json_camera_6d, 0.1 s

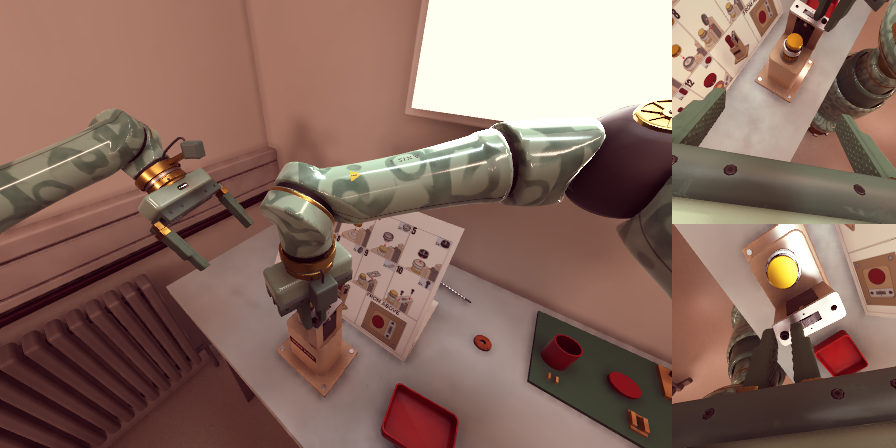R -35 146 395, 0 80 59, 83 -33 45, 15. L -195 28 440, 62 74 28, -32 56 -76, 110. Base. Camera 543, 0 -81 -59
{"right": {"position": [-0.035, 0.146, 0.395], "rotation": [-0.559, -0.494, 0.666, 0.829, -0.330, 0.451], "gripper": 0.015}, "left": {"position": [-0.195, 0.028, 0.440], "rotation": [0.719, -0.381, -0.582, -0.325, 0.556, -0.765], "gripper": 0.110}, "base": [0.000, 0.000, 0.000]}

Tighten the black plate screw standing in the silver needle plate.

{"right": {"position": [-0.035, 0.145, 0.395], "rotation": [-0.558, -0.494, 0.667, 0.830, -0.329, 0.450], "gripper": 0.000}, "left": {"position": [-0.195, 0.028, 0.440], "rotation": [0.719, -0.380, -0.582, -0.325, 0.556, -0.765], "gripper": 0.110}, "base": [0.000, 0.000, 0.001]}
